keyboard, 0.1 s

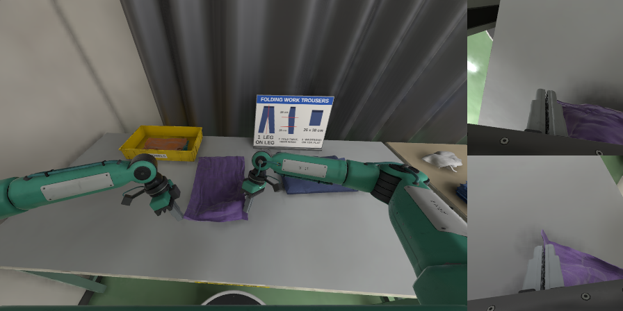R 52 574 320, -26 85 -45, -58 -51 -63, 2. L -187 521 263, 34 91 -23, -20 31 93, 2. Base. Head 0 42. Camera 630, 0 67 74, 100 0 0

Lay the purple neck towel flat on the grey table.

R> f1 w1 x2 L> f2 z3
